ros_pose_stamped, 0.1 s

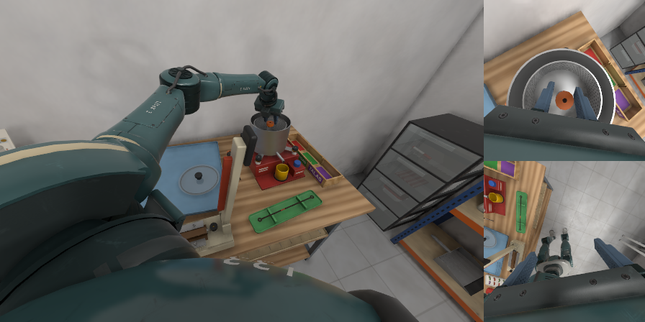R 370 -193 1387, 0 0 -100, 0 -100 0, 110. L 692 373 1059, 46 8 -88, 18 -98 0, 38. Base. Head 39 43. Camera 94 52 1421, 57 47 -68, 63 -77 0
right_pose: {position: {x: 0.3699, y: -0.1932, z: 1.3866}, orientation: {x: -1.000, y: 0.000, z: 0.000, w: 0.000}}
right_gripper: {position: 0.1100}
left_pose: {position: {x: 0.6924, y: 0.3727, z: 1.0588}, orientation: {x: -0.967, y: -0.087, z: -0.239, w: 0.020}}
left_gripper: {position: 0.0381}
base: {forward: 0.0000, left: 0.0000, turn_left: 0.000}
head: {pan: 0.687, tilt: 0.747}

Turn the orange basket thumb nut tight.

right_pose: {position: {x: 0.3695, y: -0.1926, z: 1.3868}, orientation: {x: -1.000, y: 0.000, z: 0.000, w: 0.000}}
left_pose: {position: {x: 0.6677, y: 0.3718, z: 1.0588}, orientation: {x: -0.967, y: -0.089, z: -0.239, w: 0.023}}
left_gripper: {position: 0.0375}
head: {pan: 0.688, tilt: 0.747}
